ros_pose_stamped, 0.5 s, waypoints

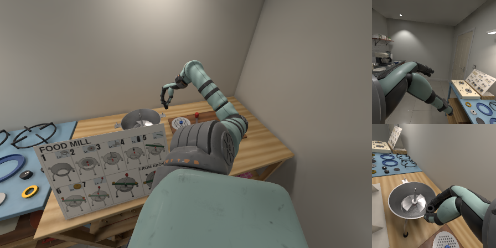R 207 -606 248, 20 45 -87, 87 -50 -6, 13, tips 13 23 104, 18 49 106, 4 49 105. L 388 249 586, 70 -47 -54, -67 -69 -27, 81, tips 13 10 103, 18 -89 104, 3 -89 105. Base. Head -80 43. Camera 21 -83 626, 10 -72 -69, -98 -17 3
right_pose: {position: {x: 0.2065, y: -0.6057, z: 0.2479}, orientation: {x: -0.841, y: -0.479, z: -0.202, w: 0.150}}
right_gripper: {position: 0.0130}
right_thumb: {thumb_x: 0.0131, thumb_y: 0.0234, thumb_z: 0.1044}
right_index: {index_x: 0.0177, index_y: 0.0486, index_z: 0.1062}
right_middle: {middle_x: 0.0038, middle_y: 0.0494, middle_z: 0.1053}
left_pose: {position: {x: 0.3884, y: 0.2493, z: 0.5859}, orientation: {x: 0.787, y: -0.391, z: 0.474, w: 0.062}}
left_gripper: {position: 0.0806}
left_thumb: {thumb_x: 0.0127, thumb_y: 0.0103, thumb_z: 0.1033}
left_index: {index_x: 0.0178, index_y: -0.0890, index_z: 0.1043}
left_middle: {middle_x: 0.0034, middle_y: -0.0895, middle_z: 0.1053}
base: {forward: 0.0000, left: 0.0000, turn_left: 0.000}
head: {pan: -1.397, tilt: 0.754}

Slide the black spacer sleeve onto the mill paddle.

right_pose: {position: {x: 0.2957, y: -0.5768, z: 0.2477}, orientation: {x: -0.730, y: -0.605, z: -0.236, w: 0.212}}
right_gripper: {position: 0.0000}
right_thumb: {thumb_x: 0.0144, thumb_y: 0.0311, thumb_z: 0.1025}
right_index: {index_x: 0.0171, index_y: 0.0418, index_z: 0.1041}
right_middle: {middle_x: 0.0039, middle_y: 0.0484, middle_z: 0.1050}
left_pose: {position: {x: 0.3890, y: 0.2490, z: 0.5855}, orientation: {x: 0.787, y: -0.391, z: 0.473, w: 0.062}}
